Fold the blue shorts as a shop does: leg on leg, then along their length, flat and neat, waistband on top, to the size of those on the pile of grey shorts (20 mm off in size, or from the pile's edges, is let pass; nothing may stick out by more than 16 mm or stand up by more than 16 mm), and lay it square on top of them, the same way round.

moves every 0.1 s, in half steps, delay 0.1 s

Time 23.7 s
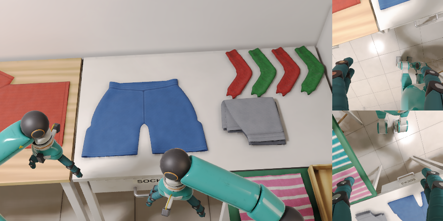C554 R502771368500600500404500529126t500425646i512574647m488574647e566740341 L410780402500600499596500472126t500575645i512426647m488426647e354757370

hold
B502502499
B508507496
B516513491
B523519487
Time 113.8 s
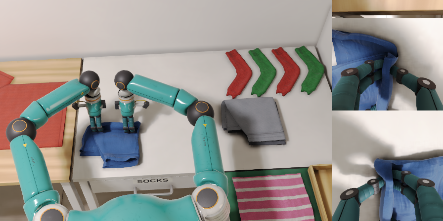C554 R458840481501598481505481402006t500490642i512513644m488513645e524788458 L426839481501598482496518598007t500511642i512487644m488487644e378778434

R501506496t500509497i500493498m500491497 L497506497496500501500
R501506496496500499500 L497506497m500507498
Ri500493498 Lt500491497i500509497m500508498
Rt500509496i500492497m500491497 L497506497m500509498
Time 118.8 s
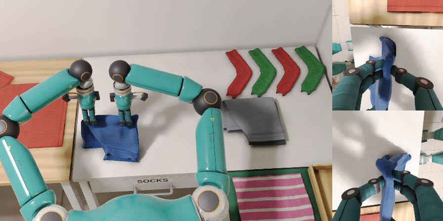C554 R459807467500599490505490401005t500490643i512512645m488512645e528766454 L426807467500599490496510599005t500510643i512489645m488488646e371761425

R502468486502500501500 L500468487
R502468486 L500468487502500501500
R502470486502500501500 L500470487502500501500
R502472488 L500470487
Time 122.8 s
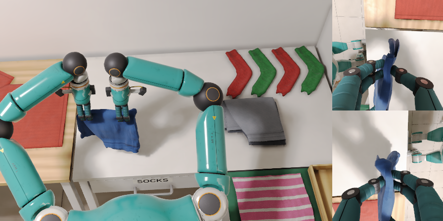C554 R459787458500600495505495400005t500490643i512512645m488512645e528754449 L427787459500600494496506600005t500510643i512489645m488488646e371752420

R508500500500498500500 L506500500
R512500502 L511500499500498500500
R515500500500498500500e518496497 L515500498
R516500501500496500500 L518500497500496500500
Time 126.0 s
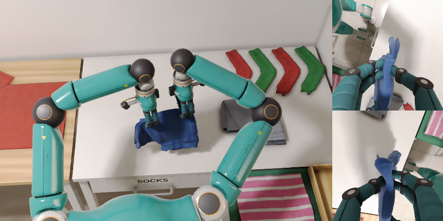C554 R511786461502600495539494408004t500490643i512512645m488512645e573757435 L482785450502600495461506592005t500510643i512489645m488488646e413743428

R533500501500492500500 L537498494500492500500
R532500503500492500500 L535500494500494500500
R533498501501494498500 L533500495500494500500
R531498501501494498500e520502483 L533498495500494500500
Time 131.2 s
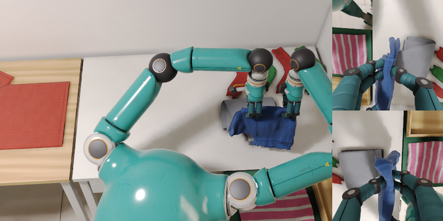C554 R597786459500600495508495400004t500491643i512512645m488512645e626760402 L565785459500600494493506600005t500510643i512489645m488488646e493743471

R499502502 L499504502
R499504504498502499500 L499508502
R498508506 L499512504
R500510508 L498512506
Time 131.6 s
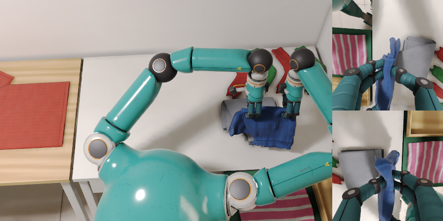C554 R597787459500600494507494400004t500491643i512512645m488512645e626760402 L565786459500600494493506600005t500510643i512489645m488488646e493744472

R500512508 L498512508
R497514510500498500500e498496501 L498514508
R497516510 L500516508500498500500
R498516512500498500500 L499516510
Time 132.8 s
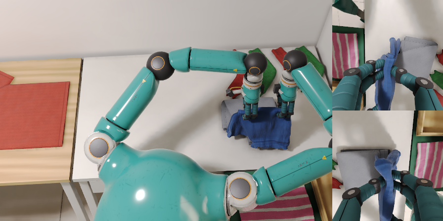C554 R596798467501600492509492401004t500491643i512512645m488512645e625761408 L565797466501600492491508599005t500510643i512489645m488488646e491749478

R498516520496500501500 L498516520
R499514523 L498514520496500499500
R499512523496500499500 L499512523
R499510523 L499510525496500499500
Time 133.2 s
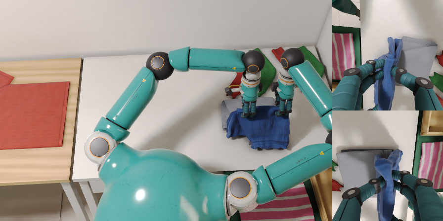C554 R596801472501599490509490401004t500491643i512512645m488512645e624762412 L564801470501599489491511599005t500510643i512489645m488488646e490752481

R499508525498500499500 L499508525
R499506525498500499500 L499508525498500501500
R498506522496500499500 L499508523498500501500
R498508520 L498508520498500499500
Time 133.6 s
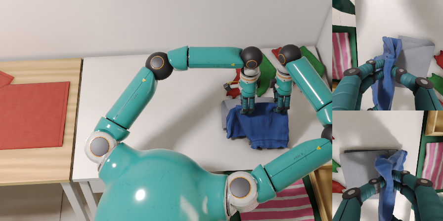C554 R595803478501599487509487401004t500491643i512512645m488512645e621763419 L564803476501599487491513599005t500510643i512489645m488488646e490755483

R498510520 L498510520
R501510519500500500500 L499510518498500499500
R500510515498500499500e492496512 L499510516
R500510515 L500510515
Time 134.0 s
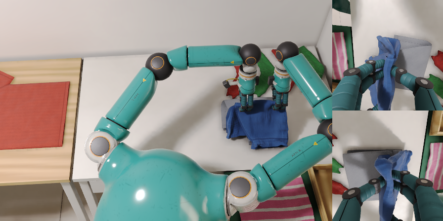C554 R595805481502599486509486401004t500491643i512512645m488512645e620764422 L564805480501599485491515598005t500510643i512489645m488488646e489757485

R498508512 L498510512
R499510510 L499510510
R500508508 L500506508
R500506506 L500504506498500499500
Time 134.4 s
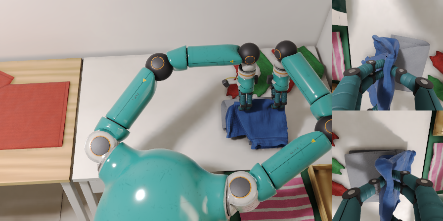C554 R595808484502599485509485402004t500491643i512512645m488512645e619764424 L564807483501599485491515598005t500510643i512489645m488488646e489758486

L499504504
R499500502
hold
L500498500
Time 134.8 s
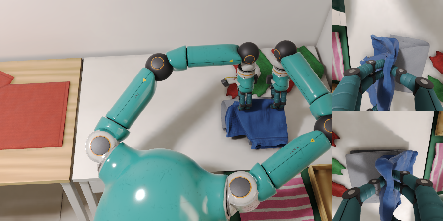C554 R595808485502599485509485402004t500491643i512512645m488512645e619764425 L564808484502599484491516598005t500510643i512489645m488488646e489759486

R500500500498500501500
hold
R500500500500500500500
hold
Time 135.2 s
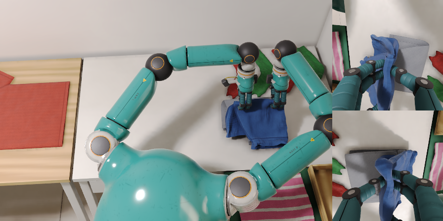C554 R595809485501599484509484402004t500491643i512512645m488512645e619764425 L564808484502599484491516598005t500510643i512489645m488488646e489759486

R499502502500498500500 L499502502
R499504504498498501500 L501506504
R500508508 L500508508499498502500
R499510510 L499510510
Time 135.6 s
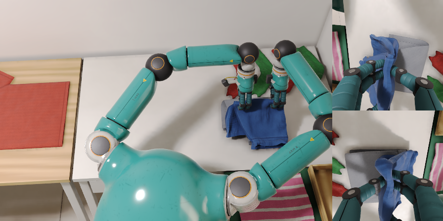C554 R595809486501599483510483402004t500491643i512512645m488512645e618765426 L564809485501599484490516598005t500510643i512489645m488488646e489759486

R499512510498500499500 L499512510498500499500
R498514512 L498514512
R498516514 L498514514498500499500
R500516515498500499500 L497516516
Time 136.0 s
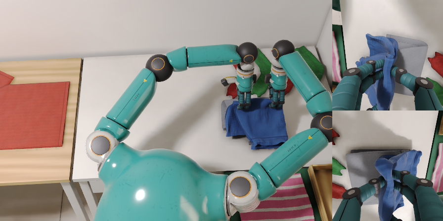C554 R595813489501598482510482402004t500491643i512512645m488512645e617766429 L563812487501599483490517598005t500510643i512489645m488488646e489762487

R500516515 L497516516498500499500
R497518516498500499500 L499518518
R497520518 L499520518498500499500
R499520518498502499500 L499520516
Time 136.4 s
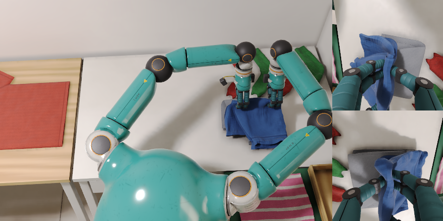C554 R594816492502598481510481402004t500491643i512512645m488512645e615768433 L563816491502598481490519598005t500510643i512489645m488488646e489764489

R499520518 L499520518498500499500
R499520518498500499500 L497520518
R497520518 L497520518498500499500
R497520518498500501500 L499520518498500499500
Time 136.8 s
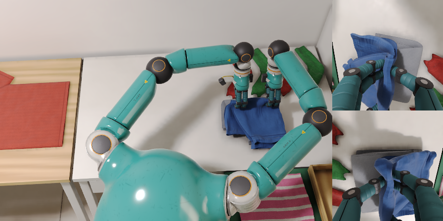C554 R594821496502598479510479403004t500491643i512512645m488512645e613770437 L563820495502598480490520597005t500510643i512489645m488488646e489768490

R497520518 L499520518498500501500
R499520516498500499500e487502517 L499520518
R499520516 L499520516498500499500
R499518516498500499500 L499520516
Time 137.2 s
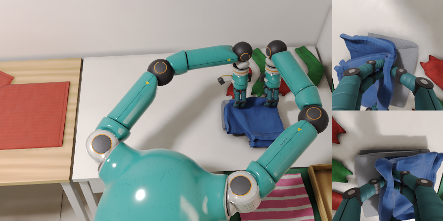C554 R594825500502597478510478403004t500491643i512512645m488512645e610772440 L562824499502598478490522597005t500510643i512489645m488488646e490771490

R499520516 L499518516498500499500
R500518515498500499500 L498516514496500499500
R498516514496500499500 L498516514
R498514512 L498514514498500499500
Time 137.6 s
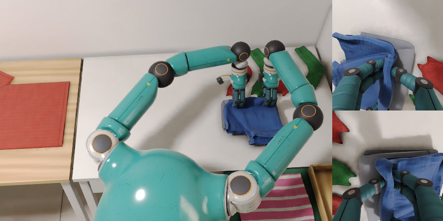C554 R593829503502597475510475404004t500491643i512512645m488512645e607774444 L562828502503597476490524597005t500510643i512489645m488488646e490774491

R498512512498500499500 L500512513
R501512511 L502512509498500499500
R500510508 L500510508
R498508506498500499500 L498508506
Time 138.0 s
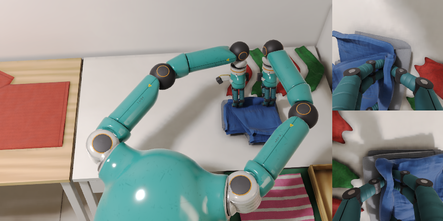C554 R593832505502597474510474404004t500491643i512512645m488512645e605775446 L562831504503597475490525596005t500510643i512489645m488488646e491776491

R499506504
L499502502
hold
hold
hold
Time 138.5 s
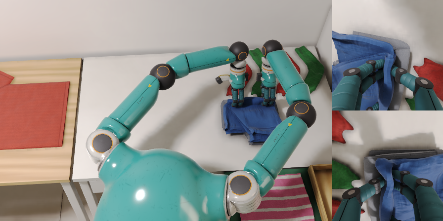C554 R593832505502596474510473404004t500491643i512512645m488512645e604776448 L562831504503597475490525596005t500510643i512489645m488488646e491777491

R499498502502502501500 L501502502499502502500
R501498504504504501500 L501502504499504502500
R501498504 L500502506500504500500
R501500504502502501500 L499502510500504500500
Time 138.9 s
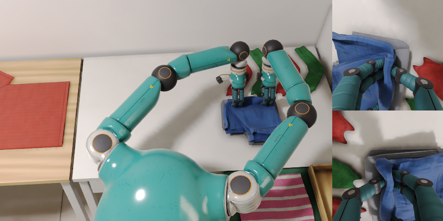C554 R593832506502597475508475403004t500491643i512512645m488512645e605776447 L562831505502597475492525596005t500510643i512489645m488489646e493777490

R500500506500504500500 L499502510
R500500508500504500500 L501500511502502501500
R500500508 L500500513502504501500
R500500508500502500500 L498500512
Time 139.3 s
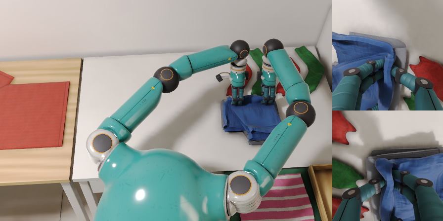C554 R593832507501597475506475403004t500491643i512512645m488512645e604776448 L562831507501597475494525597005t500510643i512489645m488489646e495778488

R500500506500504500500 L499500510500502500500
R500500506 L500500508500502500500
R498500506502502501500 L500500506502502501500
R499500504 L500500506502502501500
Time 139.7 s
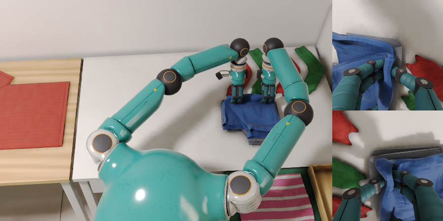C554 R593832509500597476504476403004t500491643i512512645m488512645e602777449 L562831509500597475496525597005t500510643i512489645m488489646e497779486

hold
hold
hold
R499500504501500498500t500509496i500492497m500491497 L499502504502500499500t500490496i500509497m500509497
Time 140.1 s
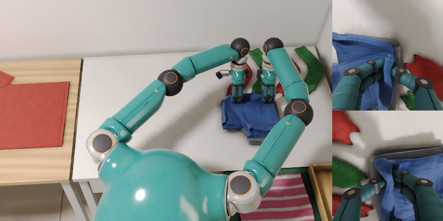C554 R593832509500597476504476403004t500491643i512512645m488512645e602777449 L562831510500597475496525597005t500510643i512489645m488489646e498779486

R500502506503500497500t500501499i500498499m500497499 L498502506505498497500t500498499i500503499m500503499
R500502506504500499500t500493502i500504501m500504501 Lt500506501i500495500m500495500
R501500504504500499500t500490502i500506501m500506501 L501500504504500499500t500508502i500494501m500494501
R499500504504500499500t500488502i500509502m500509501 L501500504506500502500t500511502i500490501m500490501
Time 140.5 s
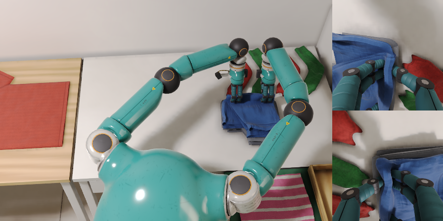C554 R593832510501598478504478402013t500485645i512515646m488515646e602776449 L562832511502598478496522598013t500516645i512485646m488485646e495778488

R499500504504500501500t500492501i500506501 L501500504506500502500t500509501i500492501
R501500504506500502500t500494500i500506500m500506500 L501500504504500499500i500493500m500494500
R501500504m500504500 L501500504504500499500
R499500504504500499500t500497500i500504500m500504500 L499500504504500499500t500503500i500497500m500497500
